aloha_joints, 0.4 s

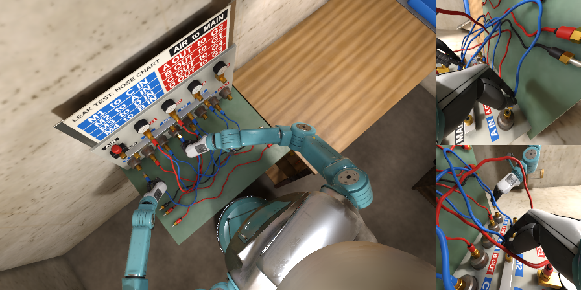R joints 46 20 -56 100 36 -47 -38, 531 26 1038, 69 10 -72, 2 99 16, 0, tips 13 39 124, 17 56 126, 7 45 62. L joints 45 56 -66 100 62 -28 -66, 517 240 933, 68 12 -72, -3 99 14, 0, tips 13 -35 125, 17 -53 126, 7 -44 68. Torso joints 411. Base. Camera 236 106 2104, 19 -16 -97, -64 -77 0
[0.780, 0.979, -1.157, 1.737, 1.090, -0.488, -1.145, 0.00, 0.013, -0.035, 0.125, 0.017, -0.053, 0.126, 0.007, -0.044, 0.068, 0.805, 0.350, -0.974, 1.751, 0.621, -0.818, -0.656, 0.00, 0.013, 0.039, 0.124, 0.017, 0.056, 0.126, 0.007, 0.045, 0.062, 0.411, 0.000, 0.000, 0.000]

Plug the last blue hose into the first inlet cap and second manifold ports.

[0.816, 0.956, -1.163, 1.693, 1.146, -0.501, -1.194, 0.00, 0.016, -0.043, 0.123, 0.018, -0.044, 0.123, 0.006, -0.044, 0.067, 0.889, 0.311, -0.968, 1.617, 0.832, -0.899, -0.668, 0.01, 0.016, 0.047, 0.121, 0.018, 0.046, 0.122, 0.007, 0.045, 0.062, 0.411, 0.000, 0.000, 0.000]
